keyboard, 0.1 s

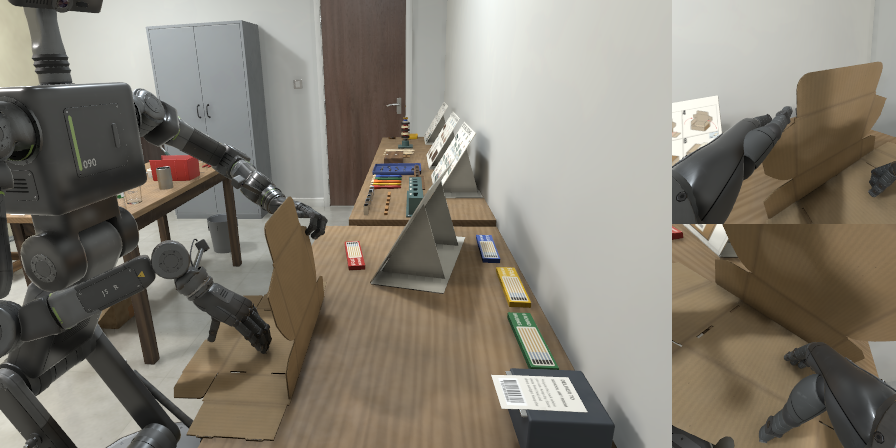R -224 514 829, -1 99 13, 99 3 -13, 96, tips 15 -12 123, 21 105 125, 4 106 126, -13 107 122, -28 104 102. L -103 371 997, 15 75 -64, -86 42 29, 0, tips 65 -96 79, 23 -80 105, 5 -84 111, -13 -78 106, -32 -69 91. Base. Camera 535, -1 31 95, 100 4 0

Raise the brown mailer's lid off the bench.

L> a19 f7 w3 e1 l1
